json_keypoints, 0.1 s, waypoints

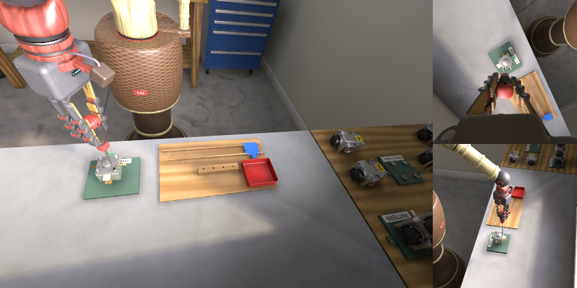R 634 -12 251, -3 -1 -100, -92 40 3, 31. Camera 952 172 601, -61 17 -77, 12 98 13
{"arm": {"points": [637.2, -11.5, 370.8, 656.8, -22.4, 250.2, 610.3, -2.2, 251.5]}}

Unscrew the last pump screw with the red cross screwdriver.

{"arm": {"points": [636.8, -8.7, 368.2, 654.6, -7.3, 247.8, 613.4, -13.4, 248.8]}}
